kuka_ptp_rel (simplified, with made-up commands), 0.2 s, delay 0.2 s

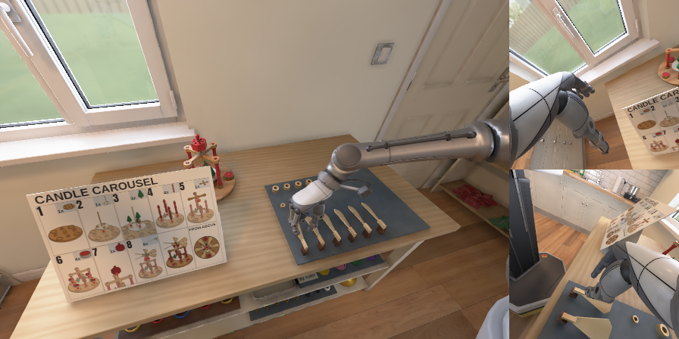R joints 76 78 -89 128 126 -45 -47, 422 -206 881, -25 3 -97, -6 100 5, 11, tips 15 31 135, 16 70 136, 7 47 80, -11 44 71. L joints 63 123 -38 129 99 -71 51, 454 481 1227, 0 -1 -100, -97 -26 0, 104, tips 9 10 133, 25 -112 135, 6 -113 135, -11 -113 131. Torso joints 681. Base. Camera 136 -13 1388, 74 -12 -66, -16 -99 0

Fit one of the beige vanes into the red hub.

R: PTP_REL {A1 -0.51, A2 -0.27, A3 0.33, A4 -0.63, A5 0.83, A6 -0.57, A7 -1.07}
R: GRIP(10.6)
